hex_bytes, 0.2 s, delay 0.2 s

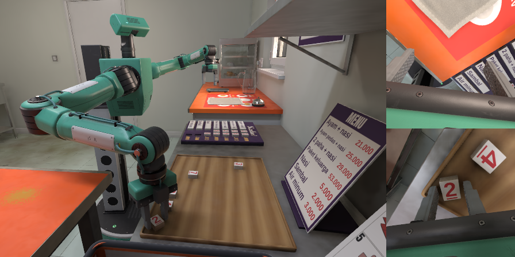R -102 396 451, 0 100 0, 77 0 64, 40. L 108 170 1490, 0 100 0, 58 0 -81, 110. Base. Camera 424, -1 32 95, 100 2 0

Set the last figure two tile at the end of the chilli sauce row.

8008057FF803807800FFF800800800800800800000800800800
